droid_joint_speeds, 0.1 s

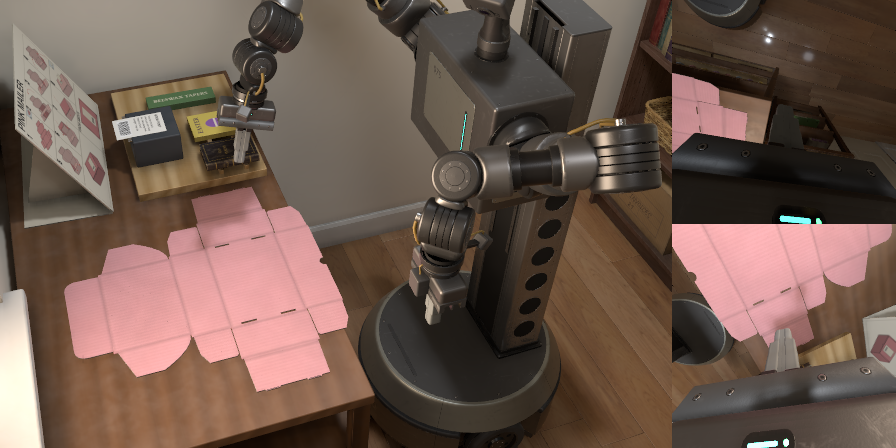R joints 134 8 -128 99 -45 25 -77, 569 -67 972, 24 14 -96, 96 -18 22, 0. L joints -9 132 13 117 -69 36 133, 381 478 997, 0 0 -100, 0 100 0, 0. Torso joints 583. Base. Camera 871 1309 2096, -26 -68 -69, -94 34 2

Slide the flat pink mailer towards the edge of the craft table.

[-0.23, 0.03, 0.06, -0.26, -0.27, -0.14, 1.07, 1.00, -0.01, 0.00, 0.00, 0.00, 0.00, 0.00, 0.00, 1.00, 0.000, 0.000, 0.000, 0.00]
